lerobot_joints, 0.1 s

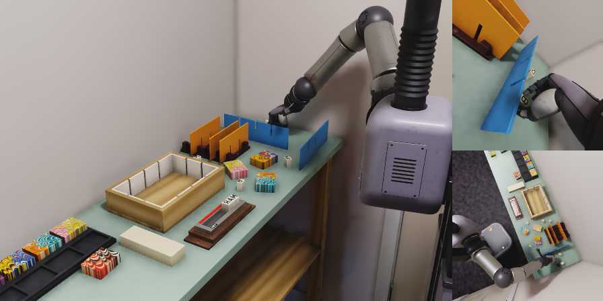R joints 160 52 -33 101 56 8 -91, 419 -506 26, 0 0 -100, 86 -51 0, 15, tips 13 20 104, 13 59 105, 6 36 62, -9 34 55. Torso joints 696. Base. Camera 86 1042 734, 28 -85 -44, -95 -31 -1
{"j1.pos": 160.0, "j2.pos": 52.4, "j3.pos": -33.1, "j4.pos": 100.8, "j5.pos": 56.4, "j6.pos": 8.4, "j7.pos": -90.6, "grip.pos": 18, "thumb_x.pos": 12.7, "thumb_y.pos": 20.1, "thumb_z.pos": 104.0, "index_x.pos": 12.9, "index_y.pos": 58.5, "index_z.pos": 105.3, "middle_x.pos": 5.5, "middle_y.pos": 36.4, "middle_z.pos": 61.8, "ring_x.pos": -8.7, "ring_y.pos": 33.9, "ring_z.pos": 55.5, "t1.pos": 695.6, "forward.pos": 0.0, "left.pos": 0.0, "turn_left.pos": 0.0}

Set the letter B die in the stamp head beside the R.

{"j1.pos": 160.0, "j2.pos": 52.3, "j3.pos": -33.1, "j4.pos": 100.8, "j5.pos": 56.4, "j6.pos": 8.4, "j7.pos": -90.6, "grip.pos": 12, "thumb_x.pos": 12.7, "thumb_y.pos": 23.6, "thumb_z.pos": 104.1, "index_x.pos": 12.9, "index_y.pos": 54.5, "index_z.pos": 105.3, "middle_x.pos": 5.5, "middle_y.pos": 36.5, "middle_z.pos": 62.0, "ring_x.pos": -8.7, "ring_y.pos": 33.9, "ring_z.pos": 55.6, "t1.pos": 695.6, "forward.pos": 0.0, "left.pos": 0.0, "turn_left.pos": 0.0}
